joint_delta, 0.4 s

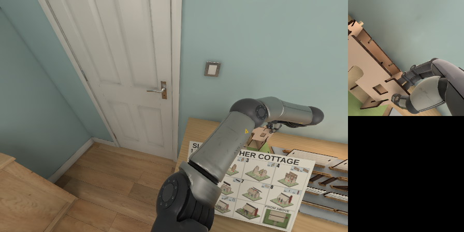R joints 42 124 -7 57 83 -62 -79, -304 -624 182, 0 0 -100, -4 -100 0, 15, tips 12 25 104, 20 53 105, 5 53 105, -8 34 56. Torso joints 748. Base. Head -75 40. Camera 71 -85 630, 21 -74 -64, -96 -27 0

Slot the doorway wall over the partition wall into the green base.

R502501499498499500500490t500504500i500492500m500493500r500500500 B500500500 E501500
